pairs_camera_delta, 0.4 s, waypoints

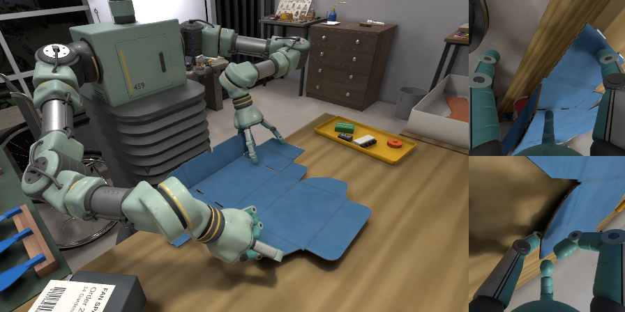R 63 185 550, 66 45 60, 66 -73 -17, 10, tips 0 -1 147, 16 10 108, -17 10 108. L 78 -18 898, 32 90 29, 92 -37 13, 142, tips 0 83 146, 71 -40 147, -74 -37 146. Base. Camera 485, -5 -83 -56

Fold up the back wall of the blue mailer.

R: position x=-23 y=-85 z=-34 rotation rx=+1.5 ry=-4.1 rz=-7.0 grip=+1 thumb thumb_x=+0 thumb_y=+2 thumb_z=-1 index index_x=+0 index_y=+0 index_z=+0 middle middle_x=+0 middle_y=+0 middle_z=+0 | L: position x=+2 y=+11 z=+9 rotation rx=+1.1 ry=-0.3 rz=+1.8 grip=-8 thumb thumb_x=+0 thumb_y=+0 thumb_z=+0 index index_x=+0 index_y=+0 index_z=+0 middle middle_x=+10 middle_y=-5 middle_z=+3 | base forward=+0 left=+0 turn_left=+0.0
